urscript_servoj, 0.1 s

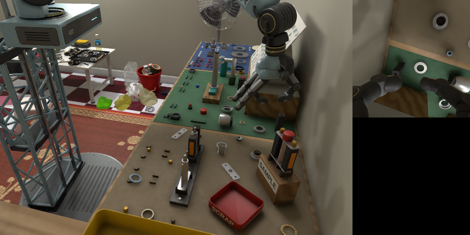R joints -25 70 -53 83 71 53 127, 874 -76 911, 16 2 -99, -98 -9 -16, 31, tips 0 -28 158, 30 124 157, 0 26 160, -30 125 157. Torso joints 621. Base. Camera 634 -916 1359, -10 84 -54, 99 12 0
servoj([-0.4312, 1.2302, -0.9270, 1.4424, 1.2315, 0.9302, 2.2100])
rq_move(204)
set_thumb([0.000, -0.028, 0.158])
set_index([0.030, 0.124, 0.157])
set_middle([0.000, 0.026, 0.160])
set_ring([-0.030, 0.125, 0.157])
set_torso([0.621])
set_base([0.000, 0.000, 0.0000])

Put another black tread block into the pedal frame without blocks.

servoj([-0.4230, 1.2856, -0.9076, 1.3333, 1.2601, 0.9091, 2.2380])
set_torso([0.620])
